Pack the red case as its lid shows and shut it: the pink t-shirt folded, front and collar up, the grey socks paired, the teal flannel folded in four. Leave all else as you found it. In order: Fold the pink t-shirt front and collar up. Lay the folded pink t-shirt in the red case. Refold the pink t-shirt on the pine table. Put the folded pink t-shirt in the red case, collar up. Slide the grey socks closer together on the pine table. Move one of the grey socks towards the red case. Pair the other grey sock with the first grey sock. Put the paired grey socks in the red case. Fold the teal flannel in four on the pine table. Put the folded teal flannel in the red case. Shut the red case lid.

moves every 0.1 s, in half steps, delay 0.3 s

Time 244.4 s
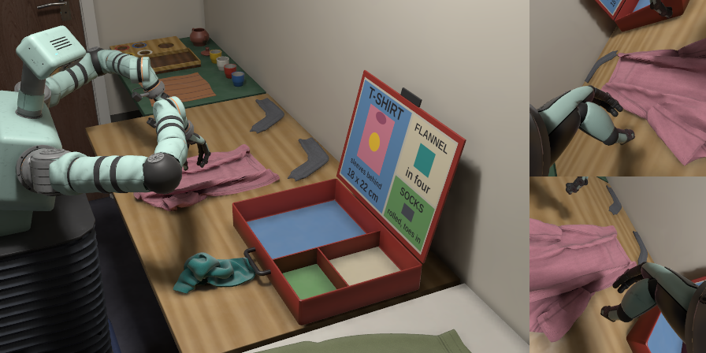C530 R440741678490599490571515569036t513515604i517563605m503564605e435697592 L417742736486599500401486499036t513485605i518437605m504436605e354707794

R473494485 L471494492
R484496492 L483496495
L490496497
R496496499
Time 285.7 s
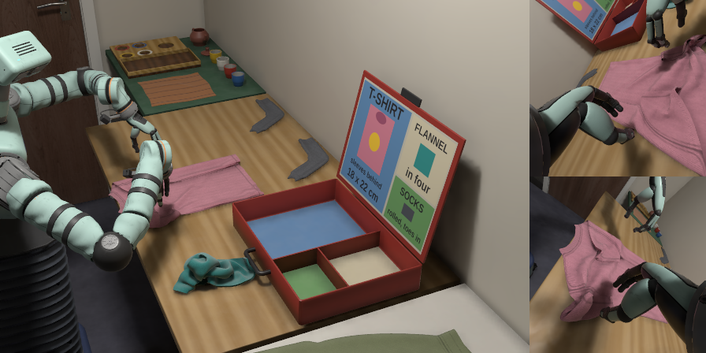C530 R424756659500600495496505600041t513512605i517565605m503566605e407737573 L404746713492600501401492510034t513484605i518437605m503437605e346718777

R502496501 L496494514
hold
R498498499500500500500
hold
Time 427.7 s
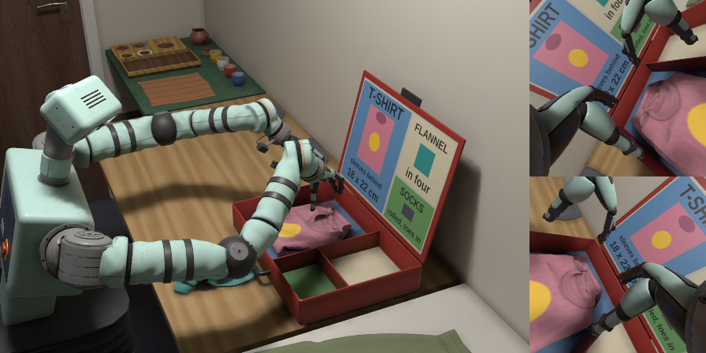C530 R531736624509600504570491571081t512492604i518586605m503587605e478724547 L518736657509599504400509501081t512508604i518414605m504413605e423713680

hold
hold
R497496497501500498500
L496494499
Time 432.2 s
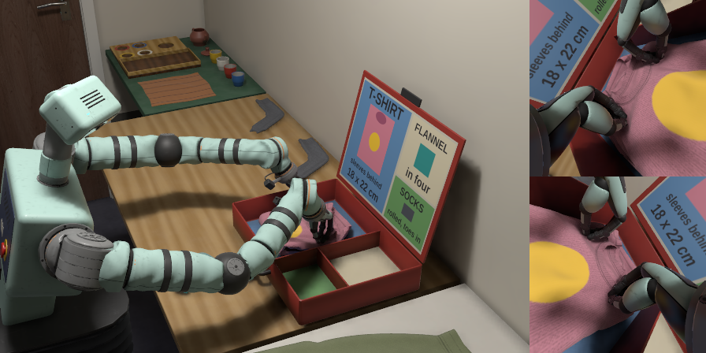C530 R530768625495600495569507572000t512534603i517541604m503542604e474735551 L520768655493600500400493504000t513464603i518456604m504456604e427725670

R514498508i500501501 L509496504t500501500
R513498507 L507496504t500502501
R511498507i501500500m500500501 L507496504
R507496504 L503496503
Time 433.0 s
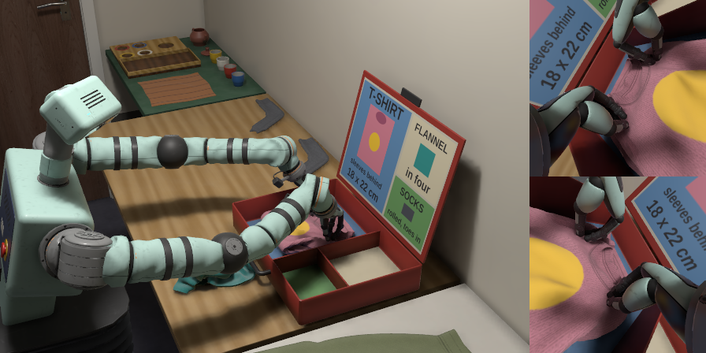C530 R537768628495600495569507572000t512531604i518539605m503543605e473729560 L525768657493600500400493504000t512468604i518454605m504455605e431722662

R494474498 L492472498
R496468499i500501500m500499500 L492470498
R495464497t501500500i501511502m500506500 L492466498t500501500i500498500m500497500
R491458494503500497500i501511502m500506500 L488458499501500496500
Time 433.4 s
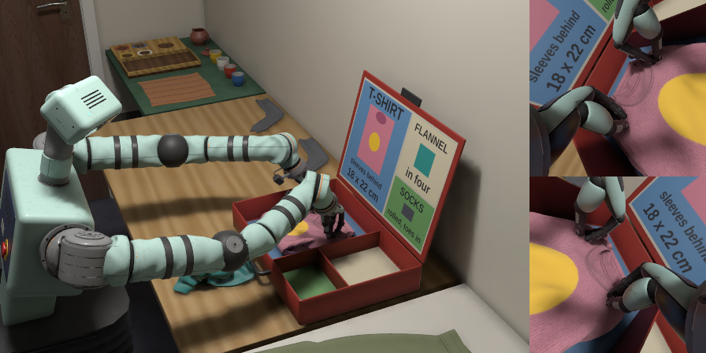C530 R537765628495600495569507572000t512531605i518539604m503542605e473727560 L525764657493600500400493504000t512468604i518455605m504455605e431720663

R488452491506500493500i500510502 L482450497500498492500
R481444485508502494500i500506501e513500464 L476444498499498489500m500499501e481492551
R478438480508502494500i500505500 L471438501499498489500
R476436479508500494500i500504500 L469436500500496492500
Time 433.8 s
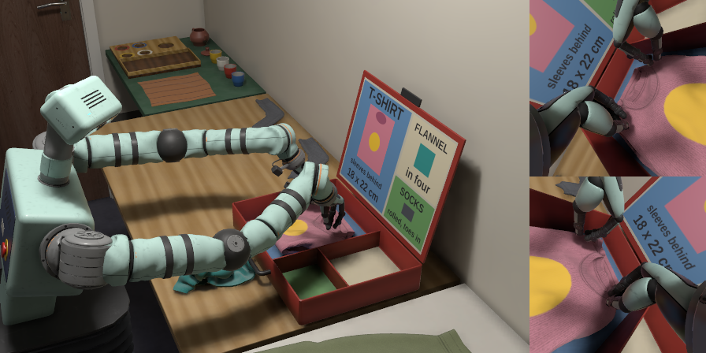C530 R536756628498600497569503572003t513531605i518546606m503547605e474726556 L524756657496600501400496503003t512469604i518453605m504453605e429719668

R476440481507500496500i500504500 L471442499500498492500
R481456485505500495500i500504500 L478454498498498491500
R488470491503500497500i500504500 L484470500498498493500
R493482494502502499500i501504500 L490484499
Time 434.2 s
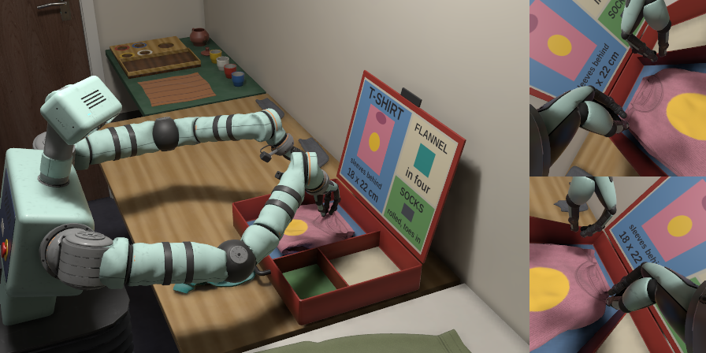C530 R532743624503600503570496572003t513531605i517546607m503548605e477726547 L518743657504600501400504502004t512469604i518453605m504452606e424715679

Ri501504500
Ri501504500
Ri500504500
Ri500504500
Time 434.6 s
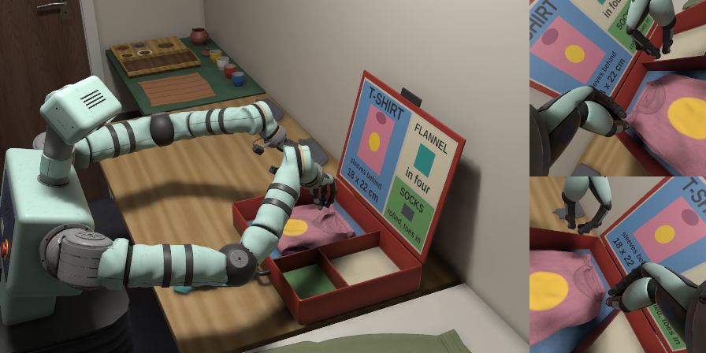C530 R530740622505600505570493571003t513531605i518546607m503548605e478726544 L516740657507600500400507501004t512469604i518453605m504452606e422715682

Ri500504500
R498498501i500504500
R499498502i500504500
R499496502i500504500
Ri501504500
Ri501504500
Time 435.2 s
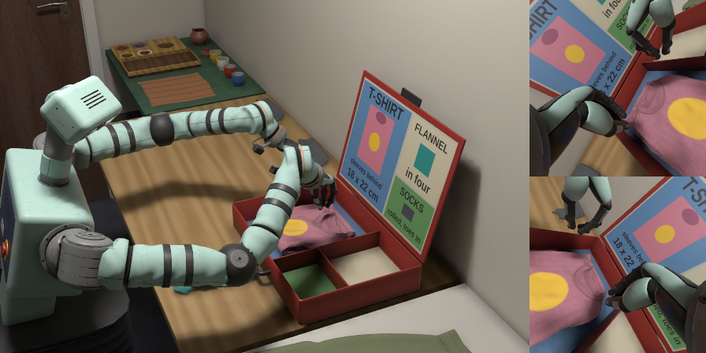C530 R531740623505600505570493571003t513531605i517547607m503548605e478726545 L516739656507600500400507501004t512469604i518453605m504452606e422715682

Ri501504500
Ri500504500e502488499
Ri500504500e508468486
Ri500504500e509454482
Ri500504500e508450484
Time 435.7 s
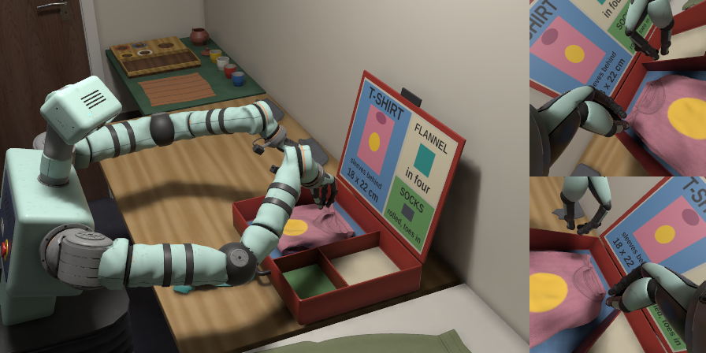C530 R531740623505600505570493571003t513531605i518547607m503548605e478724544 L516740656507600500400507501004t512469604i518453605m504452606e422715682

Ri500504500e505448487
Ri500504500e503448490
Ri501504500e500446494
Ri501504500e498456499
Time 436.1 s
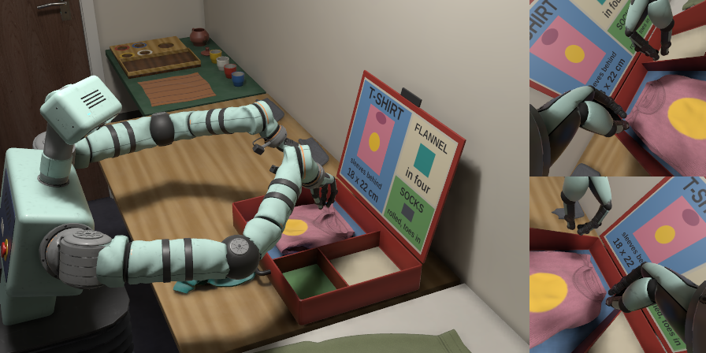C530 R531740623505600505570493571003t513531605i517547607m503548605e480714539 L516740656507600500400507501004t512469604i518453605m504452606e422715682

Ri501504500
Ri500504500
Ri500504500
Ri500504500
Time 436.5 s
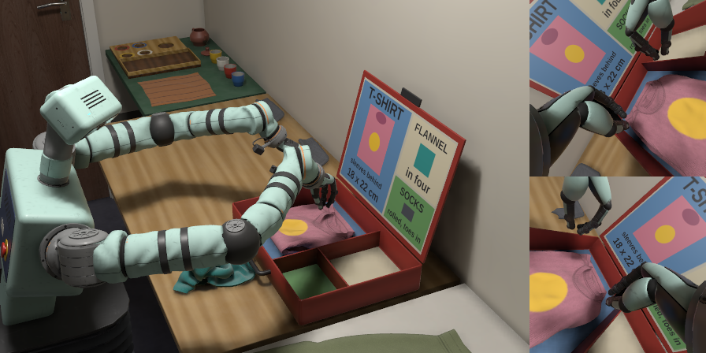C530 R531740623505600505570493571004t513531605i518547607m503548605e480704537 L516739657507600500400507501004t512469604i518453605m504452606e422715682

Ri500504500
Ri500504500 B500502500
Ri500504500 B500507500
Ri501504500 B500515500
Ri501504500 B500524500
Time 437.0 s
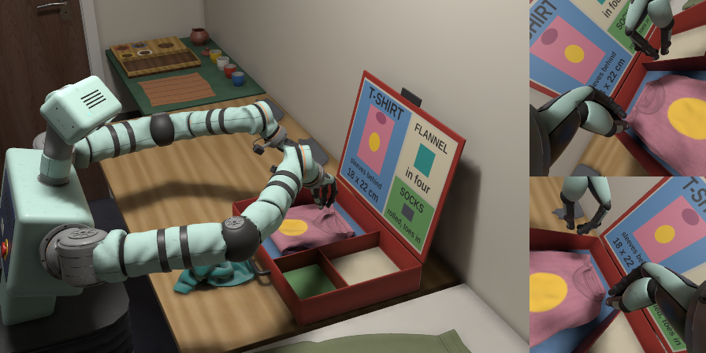C530 R531740623505600505570493571004t513531605i517547607m503548605e479704538 L516740656507600500400507501004t512469604i518453605m504452606e422715682

R494496507i501504500 B500532500
Ri500504500 B500539500
Ri500504500 B500545500
Ri500504500 B500551500
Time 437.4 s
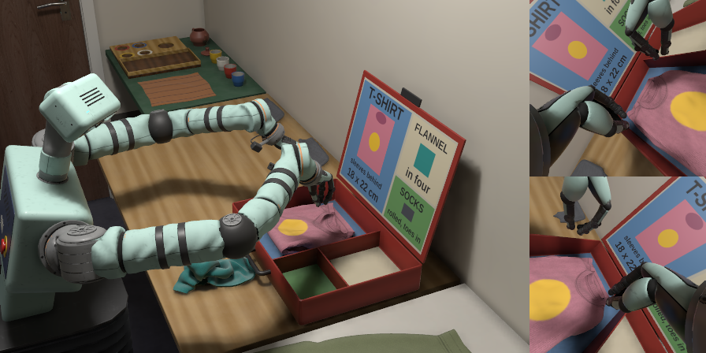C530 R528740630505600505570493571004t513531605i518547607m503548605e476704547 L514739663507600500400507501004t512469604i518453605m504452606e418715691

Ri500504500 B500557500
Ri500504500 B501561500
Ri500504500 B501565501
Ri501504500 B500568501
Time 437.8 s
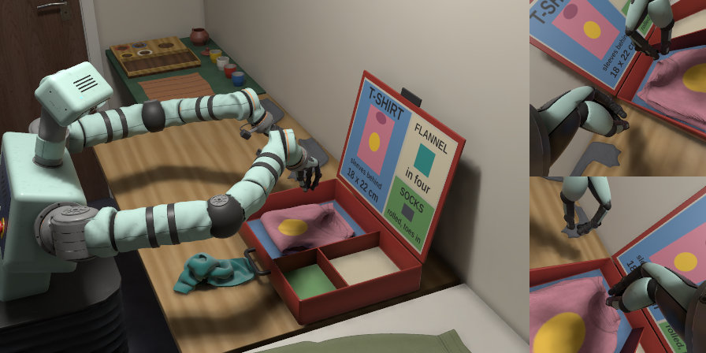C530 R520740649505600505570493571004t513531605i518547607m503548605e467704567 L505739683507600500400507501004t512469604i518453605m504452606e410715712

Ri501504500 B500569500
Ri501504500 B500569500
Ri500504500 B500568500
Ri500504500 B500567500
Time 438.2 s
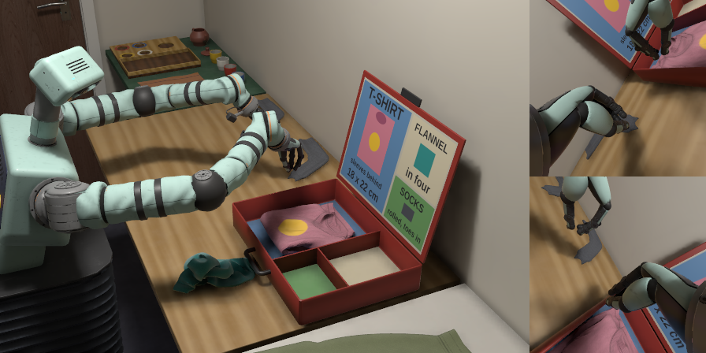C530 R509740677505600505570493571004t513531605i518547607m503548605e456704595 L494740711507600500400507501004t512469604i518453605m504452606e398715739

Ri500504500 B500565500
Ri500504500 B500562500
Ri500504500 B500557500
Ri500504500 B500552500
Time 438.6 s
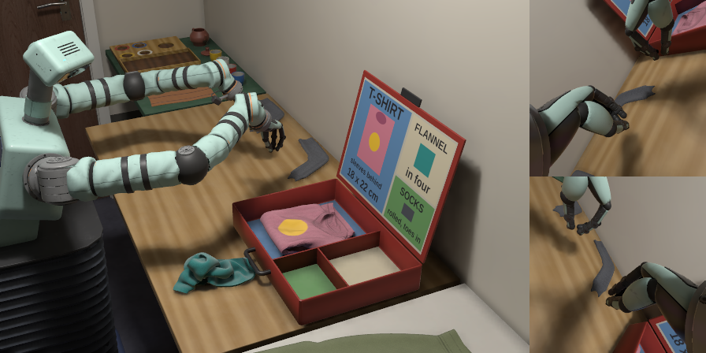C530 R497740705505600505570493571004t513531605i518547607m503548605e444704623 L482740738507600500400507501004t512469604i518453605m504452606e387715767

Ri501503500 B500546500
L499496496 B500539500
B500532501
Ri500504500 B500525500
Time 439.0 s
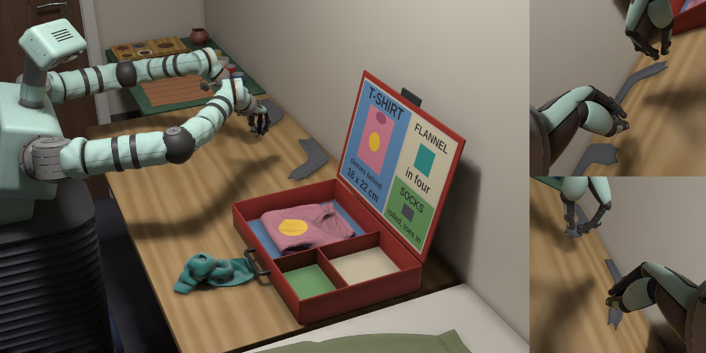C530 R487740728505600505570493571004t513531605i517547607m503548605e435704644 L473740762507600500400507501004t512469604i518453605m504452606e378715788

Ri500504500 B500517500
Ri500504500 B500508500
Ri500504500
Ri500504500
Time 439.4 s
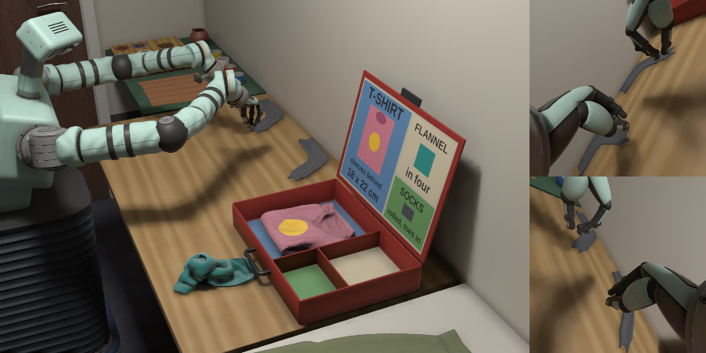C530 R482740740505600505570493571003t513531605i518546607m503548605e431704655 L468740774507600500400507501004t512469604i518453605m504452606e373715799

Ri500504500
Ri501504500
Ri501504500
Ri500504500
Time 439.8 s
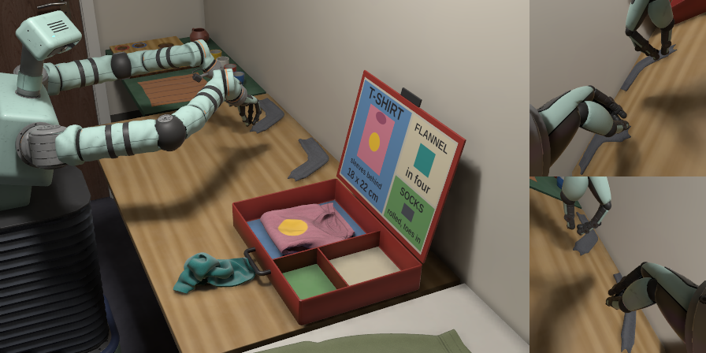C530 R482740740505600505570493571003t513531605i517546607m503548605e431704655 L468739774507600500400507501004t512469604i518453605m504452606e373715799

Ri500504500
Ri500504500
Ri500504500
Ri501504500
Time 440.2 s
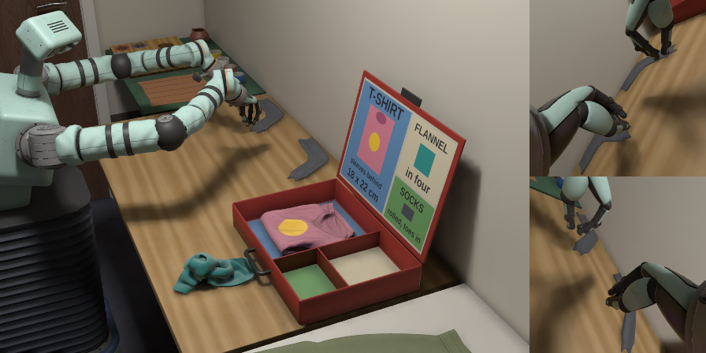C530 R482740741505600505570493571003t513531605i518546607m503548605e431704655 L467739775507600500400507501004t512469604i518453605m504452606e373715799

R502500494502500499500i501504500 L499500504501498498500
R511504488505500495500i500504500 L504504507502494494500
R526514478506500493500i500504500 L512512516501490490500
R542522465506500491500i500504500 L520522526501490488500
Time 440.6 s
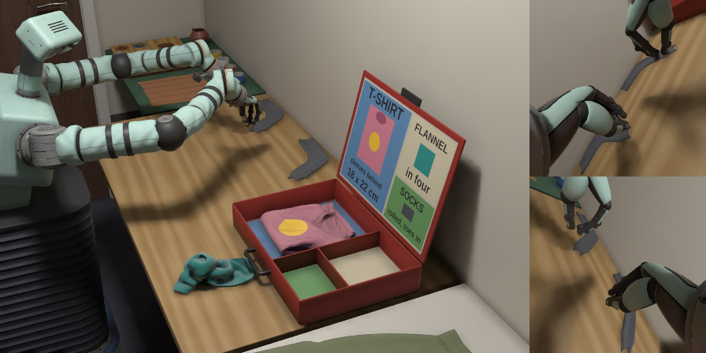C530 R482740740505600506570492571003t513531605i518546607m503548605e431705655 L468740775507600500400507500004t512469604i518453605m504452606e373715799

R555530456509498490500i500504500 L526532534504488486500
R562536452511498490500i500504500 L531536539504486486500
R567538447511500490500i501504500 L533538542502486484500
R568540445511500488500i501504500 L533542542503484482500
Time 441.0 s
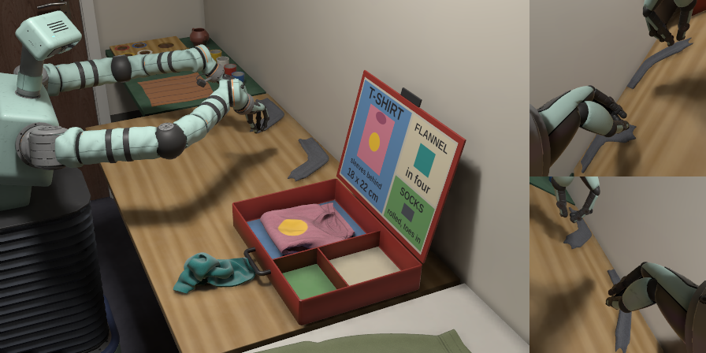C530 R492745734511599511569484571003t513531605i517547607m503548605e431710650 L473745780515599502402516492004t512469604i518453605m504452606e373718799

R564540451511500488500i501504500 L533542540503484482500
R559540457511500488500i500504500 L530540537504484485500
R546538466511500488500i500504500 L523536531504484485500
R533532476511500488500i500504500 L517530521503486482500
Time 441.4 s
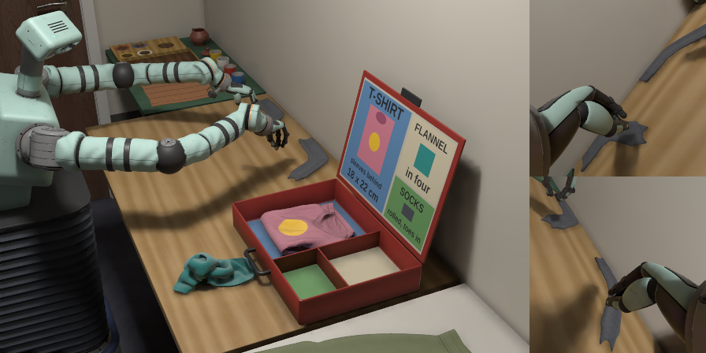C530 R508754723518596520567473570004t513531605i518547607m503548605e431719647 L481755790526596506405527481004t512469604i518453605m504452606e374724796

R521524485509500490500i500504500 L509526515502490486500
R510520494i500504500 L504524509502494494500
R502520499i500504500 L501520504
R500518500i501504500 L501518502
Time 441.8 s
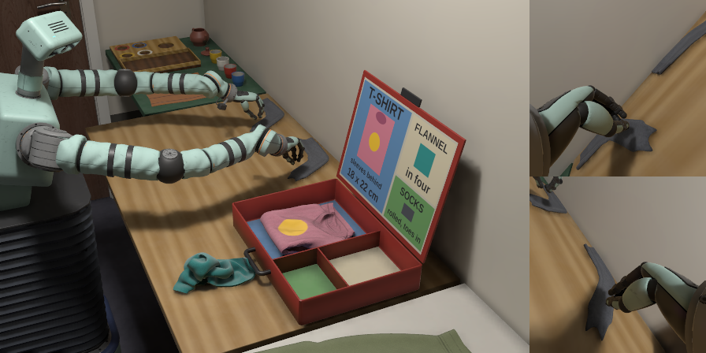C530 R517762717525593527564463568004t513531605i517547607m503548605e430726650 L487762795535593511411537473004t512469604i518453605m504452606e376728792

R500516500i501504500 L501518502
R500516500i501504500 L499516502
R500514500i500504500 L497514503
R496510501i500504500 L496512501
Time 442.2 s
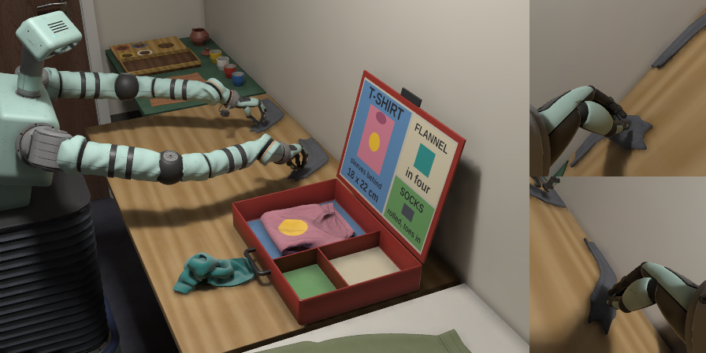C530 R519768717525593528564463567004t513531605i518547607m503548605e429729654 L488768796536593511412537472004t512469604i518453605m504452606e377729788

R494506500i500504500 L494508498
R492504498i500504500 L494502498
R492504498t499498500i500504500 L494500498
Ri500504500 L494500498
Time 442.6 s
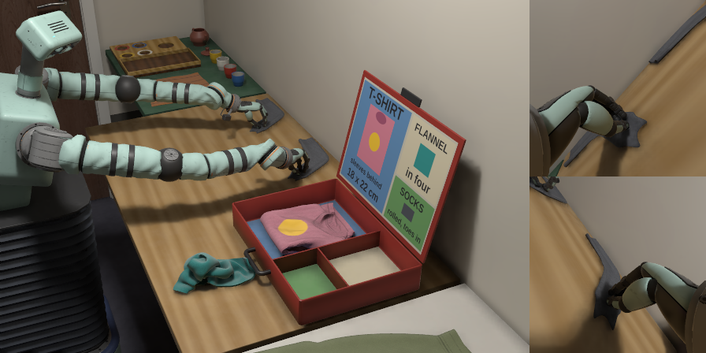C530 R520771717526593528564462567002t513533604i518547607m503548605e428729660 L489771797536593511412538472004t512469604i518453605m504452606e379729785

Rt499496501i501504500
Rt499495501i501504500 Lt501502501
Rt499494501i501504500
R492498498498502499500t499494502i500504500 L492498498
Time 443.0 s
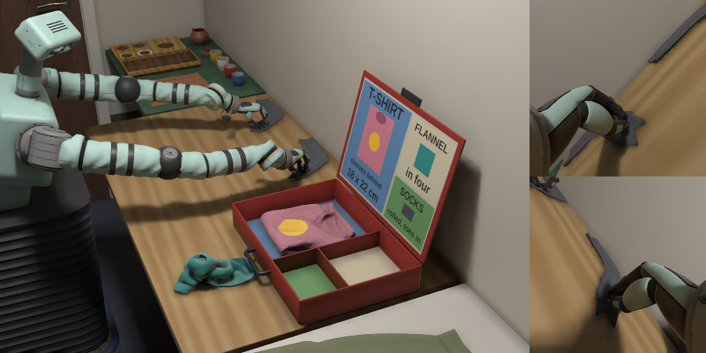C530 R520771717526593528564462567000t513534603i518547607m503548605e428729661 L489771797536593511412538472003t512467604i518453605m504452606e379729784

R487498495498504501500t499493502i500504500 L489500495499502502500t501503501
R476498490497504503500i500504500 L482500489499506504500
R466500487497506503500t500492502i500504500 L473498483499506504500t501505501
R458500485497506503500t500492502i500504500e503488435 L466498479499506504500t501506501
R453500482497506505500t500491502i500504500 L463498476498506506500t500506501
